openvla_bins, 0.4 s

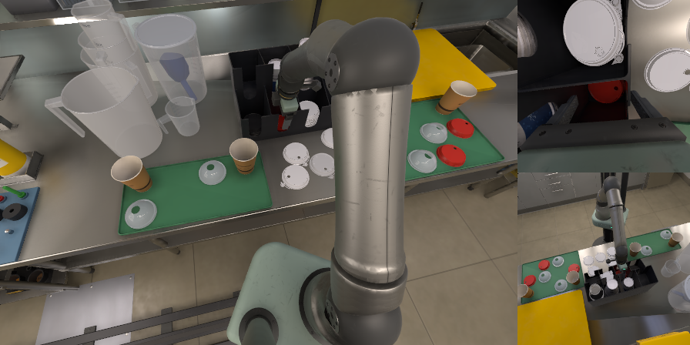R 85 -216 799, -5 30 95, 20 94 -29, 98. Base. Head 20 60. Camera 672, 0 -50 -87

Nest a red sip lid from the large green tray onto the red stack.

133 116 58 127 128 124 227 128 128 128 128 128
